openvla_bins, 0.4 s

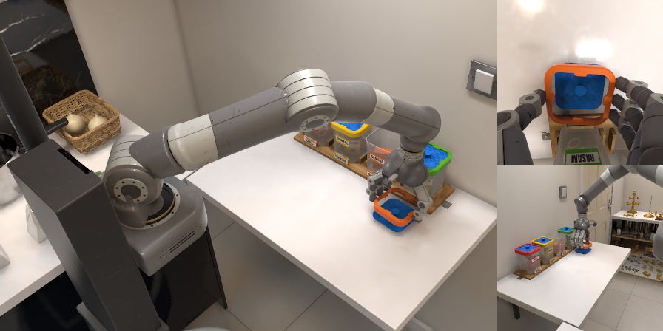R 411 100 1505, 2 73 68, -66 -51 56, 104, tips 0 -66 176, 30 61 178, 0 61 178, -30 61 178. Camera 1193, -11 -73 -67

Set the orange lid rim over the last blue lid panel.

130 140 139 128 130 128 149 128 128 128 128 128 128 128 128 128 128 128 128
